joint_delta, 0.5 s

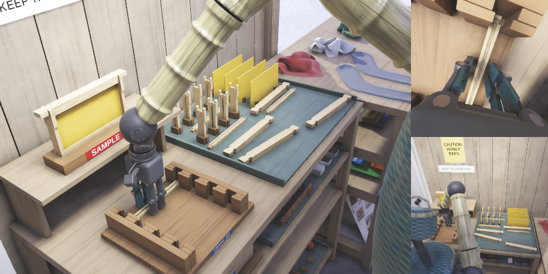R joints 133 -16 30 92 -18 -41 135, 706 180 902, 1 1 -100, 100 0 1, 36. Torso joints 612. Base. Camera 83 707 1614, 53 -65 -55, -80 -60 -5

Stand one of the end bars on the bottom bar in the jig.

R534556517532468473416500 T499 B500500500
